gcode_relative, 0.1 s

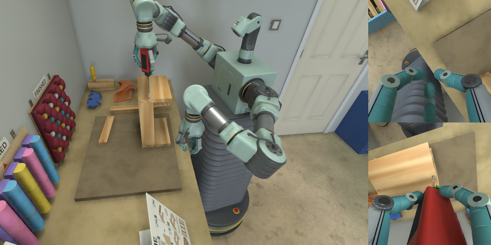R 474 -42 506, -5 -3 -100, 81 59 -6, 34, tips 0 -20 144, 27 10 145, -23 13 145. L 382 276 294, 0 0 -100, 98 -18 0, 18, tips 0 17 146, 15 -9 147, -15 -8 147. Base. Camera 627 822 900, -28 -73 -63, -95 32 6

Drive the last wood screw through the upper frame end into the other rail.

T1 G91 G1 X0.2 Y0.2 Z-2.3 A0.0 B0.0 C0.0 S18.9
T2 G91 G1 X0.0 Y0.0 Z0.0 A0.0 B0.0 C0.0 S18.0
